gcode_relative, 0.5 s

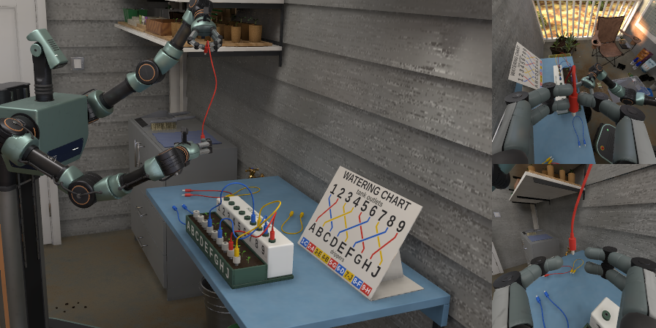R 644 20 322, 0 100 2, 100 0 7, 28, tips 0 -23 130, 12 22 131, -12 22 130. L 628 135 628, 38 -71 -59, -88 -47 0, 6, tips 0 12 128, 12 -9 130, -12 -12 130. Base. Camera 1396 -1850 842, -28 92 -28, 95 30 2

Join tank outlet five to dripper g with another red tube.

T1 G91 G1 X-4.3 Y48.6 Z8.1 A0.3 B-2.9 C0.3 S28.5
T2 G91 G1 X0.0 Y0.6 Z-0.1 A0.0 B0.0 C0.0 S0.0
